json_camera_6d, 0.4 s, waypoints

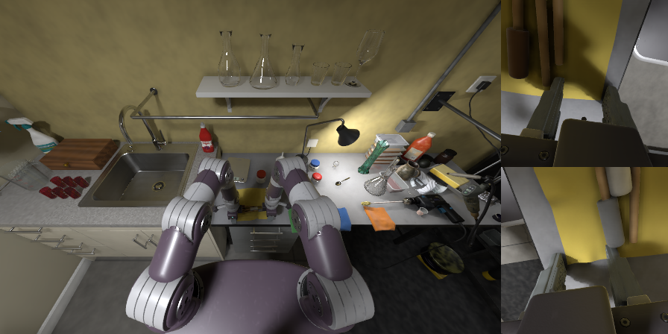R 106 271 946, 0 66 75, -1 -75 66, 48. L -89 281 938, 0 66 75, 1 75 -66, 46. Base. Head 0 48. Camera 1698, 0 -67 -74
{"right": {"position": [0.106, 0.271, 0.946], "rotation": [-1.000, 0.008, -0.008, -0.011, -0.750, 0.661], "gripper": 0.048}, "left": {"position": [-0.089, 0.281, 0.938], "rotation": [1.000, -0.007, 0.000, 0.006, 0.754, -0.657], "gripper": 0.046}, "base": [0.000, 0.000, 0.000], "head": [-0.002, 0.838]}

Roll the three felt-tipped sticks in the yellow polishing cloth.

{"right": {"position": [0.107, 0.272, 0.947], "rotation": [-1.000, 0.011, -0.004, -0.011, -0.743, 0.669], "gripper": 0.043}, "left": {"position": [-0.089, 0.282, 0.938], "rotation": [1.000, -0.008, 0.000, 0.006, 0.751, -0.660], "gripper": 0.043}, "base": [0.000, 0.000, 0.000], "head": [-0.012, 0.835]}
